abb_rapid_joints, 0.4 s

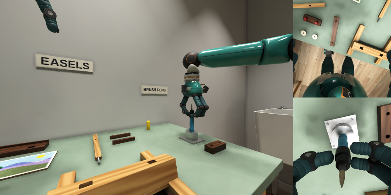R joints -34 89 64 113 97 -92 -138, 326 -516 96, 0 -1 -100, -89 46 -1, 21, tips 0 -19 129, 12 18 131, -12 18 130. L joints 151 43 -83 82 -54 99 -15, 439 -15 325, 0 0 -100, 0 -100 0, 126, tips 0 75 145, 12 -74 147, -12 -74 147. Torso joints 384. Base. Camera 157 -65 180, 69 -73 -1, -73 -69 0
T_ROB_R: MoveAbsJ [-34.4,88.6,63.8,113.2,97.2,-92.2,-138.0], vmax, fine, tool0;
T_ROB_R: g_MoveTo 20.6;
T_ROB_R: Set_thumb [0.0,-19.4,129.3];
T_ROB_R: Set_index [11.5,18.4,130.8];
T_ROB_R: Set_middle [-11.5,18.2,130.4];
T_ROB_L: MoveAbsJ [151.3,42.6,-83.5,82.3,-53.8,99.3,-15.3], vmax, fine, tool0;
T_ROB_L: g_MoveTo 126.1;
T_ROB_L: Set_thumb [0.0,75.1,145.4];
T_ROB_L: Set_index [11.5,-74.0,146.6];
T_ROB_L: Set_middle [-11.5,-74.0,146.6];
Set_torso [384.2];
Set_base [0.0,0.0,0.0];

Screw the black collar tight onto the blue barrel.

T_ROB_R: MoveAbsJ [-34.4,88.6,63.8,113.2,97.2,-92.1,-137.6], vmax, fine, tool0;
T_ROB_R: g_MoveTo 9.5;
T_ROB_R: Set_thumb [0.0,-15.5,129.4];
T_ROB_R: Set_index [11.5,13.4,130.8];
T_ROB_R: Set_middle [-11.5,11.3,130.5];
